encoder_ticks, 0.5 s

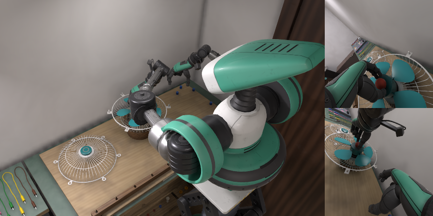R joints 34 45 -24 96 65 -73 -17, 526 -243 233, 0 1 -100, 77 64 1, 76, tips 15 1 124, 24 92 125, 6 92 125, -10 40 66, -21 39 60. L joints 80 -6 -93 49 53 -105 126, 547 -1 204, 0 0 -100, -32 -95 0, 36, tips 15 -21 125, 24 -72 125, 6 -73 126, -10 -40 66, -21 -39 59. Torso joints 399. Base. Camera -349 637 1159, 56 -49 -67, -64 -77 4
2434,2566,1772,3139,2792,1221,1854,76,15,1,124,24,92,125,6,92,125,-10,40,66,-21,39,60,2956,1975,993,2608,2655,858,3485,36,15,-21,125,24,-72,125,6,-73,126,-10,-40,66,-21,-39,59,399,0,0,2048

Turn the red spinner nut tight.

2435,2565,1772,3138,2793,1222,1853,77,15,0,124,24,93,125,6,92,125,-10,40,66,-21,39,59,2947,1875,1019,2410,2661,831,3530,36,15,-21,125,24,-72,125,6,-73,126,-10,-40,66,-21,-40,59,399,0,0,2048
